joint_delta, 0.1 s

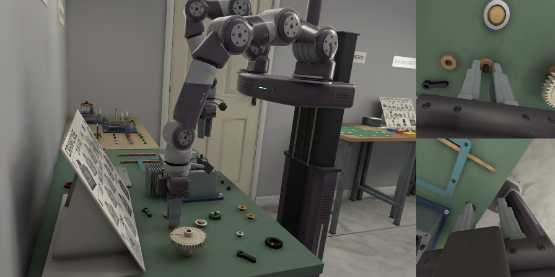R joints 13 33 52 117 0 -22 38, 234 -228 131, -1 0 -100, -77 -64 0, 40. L joints 12 79 13 69 0 19 -16, 488 277 28, 0 0 -100, 7 100 0, 19. Torso joints 902. Base. Camera 699 1017 426, -35 -91 -23, -94 34 8

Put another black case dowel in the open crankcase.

L500505500496500498500500 B500500500
